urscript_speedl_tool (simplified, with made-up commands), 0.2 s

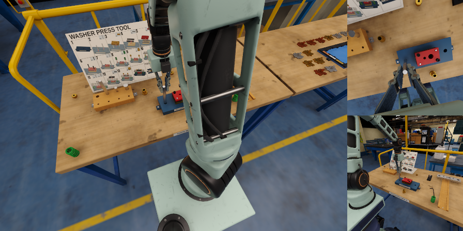R -44 480 456, -1 100 0, 94 1 35, 15. Base. Camera 625, 0 85 53, 100 0 0

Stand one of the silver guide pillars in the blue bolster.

speedl(in_tool([0.003, -0.002, 0.012, 0.00, 0.00, 0.00]), a=5)
rq_move(241)
set_base([0.000, 0.000, 0.00])
